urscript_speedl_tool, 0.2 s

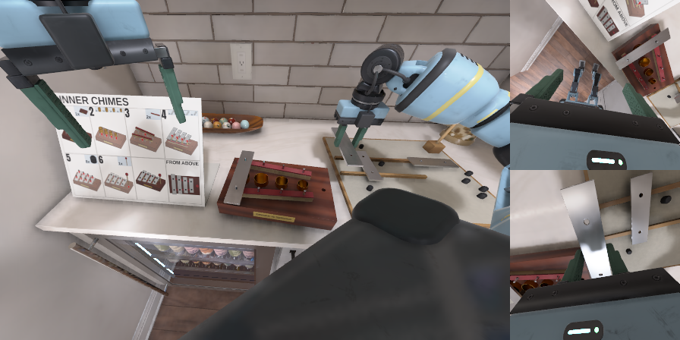R 278 307 427, 0 100 1, 100 0 -8, 41. L -166 120 211, 0 100 0, 86 0 51, 110. Base. Camera 439, 0 71 71, 100 0 0

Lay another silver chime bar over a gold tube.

speedl(in_tool([-0.107, -0.242, -0.005, 0.00, 0.01, 0.08]), a=5) # right
rq_move(180) # right
speedl(in_tool([0.000, 0.000, 0.000, 0.00, 0.00, 0.00]), a=5) # left
rq_move(0) # left
set_base([0.000, 0.000, 0.00])
